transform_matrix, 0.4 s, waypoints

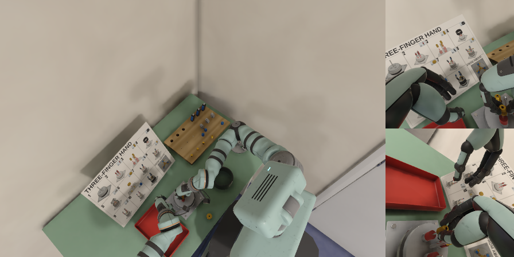R 376 -13 924, 3 0 -100, 80 60 2, 4, tips 12 30 105, 20 48 105, 5 46 106. L 407 58 982, 2 -41 -91, -99 12 -8, 24, tips 13 -21 104, 18 -58 105, 4 -58 105. Base. Camera 130 259 2086, 30 -44 -85, -84 -54 -1
right matrix: -0.598 0.801 0.025 0.376 0.802 0.598 0.003 -0.013 -0.013 0.022 -1.000 0.924; gripper: 0.004; thumb: 0.012 0.030 0.105; index: 0.020 0.048 0.105; middle: 0.005 0.046 0.106
left matrix: -0.145 -0.989 0.023 0.407 -0.905 0.123 -0.407 0.058 0.400 -0.080 -0.913 0.982; gripper: 0.024; thumb: 0.013 -0.021 0.104; index: 0.018 -0.058 0.105; middle: 0.004 -0.058 0.105
base: 0.000 0.000 0.000

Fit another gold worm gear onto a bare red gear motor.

right matrix: -0.597 0.801 0.037 0.377 0.802 0.597 0.008 -0.013 -0.016 0.035 -0.999 0.920; gripper: 0.000; thumb: 0.013 0.036 0.103; index: 0.020 0.045 0.105; middle: 0.005 0.042 0.104
left index: 0.018 -0.058 0.106
